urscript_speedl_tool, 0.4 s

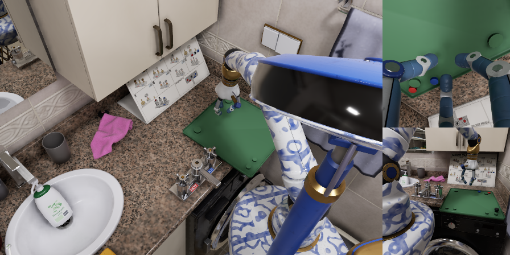R 140 970 896, -6 100 1, -98 -6 20, 26, tips 0 -21 146, 18 11 147, -18 10 146. Base. Camera 1071, 1 77 64, 100 -1 0

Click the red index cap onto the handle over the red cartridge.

speedl(in_tool([-0.245, -0.010, 0.049, 0.03, -0.07, 0.31]), a=5)
rq_move(208)
set_thumb([0.000, 0.000, 0.000])
set_index([0.000, 0.000, 0.000])
set_middle([0.000, 0.000, 0.000])
set_base([0.000, 0.000, 0.000])
